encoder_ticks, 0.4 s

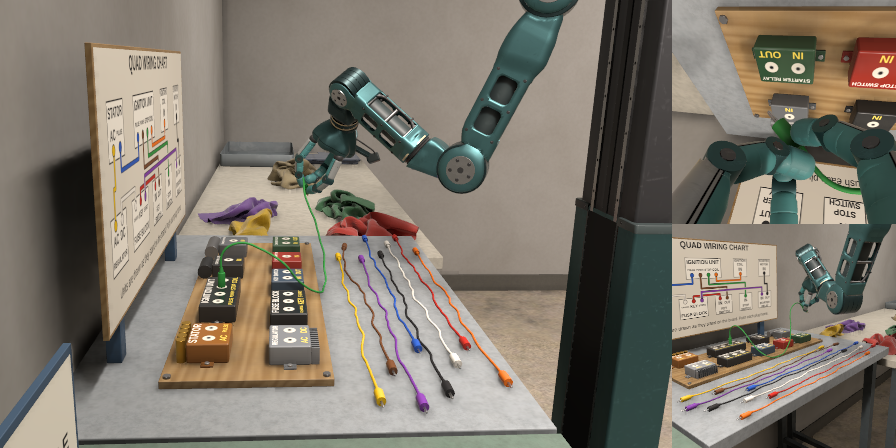R joints 22 15 113 -40 -103 -88, 475 -237 1055, 47 -19 -87, 52 85 9, 10, tips 0 14 133, 13 7 151, -10 6 151. Torso joints 811. Base. Camera 551 1150 1310, -10 -97 -24, -100 9 3
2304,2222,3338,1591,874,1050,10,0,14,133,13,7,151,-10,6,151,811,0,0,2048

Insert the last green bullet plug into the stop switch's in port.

2371,2235,3350,1853,784,1205,0,0,14,133,-1,1,144,4,-1,142,811,0,0,2048
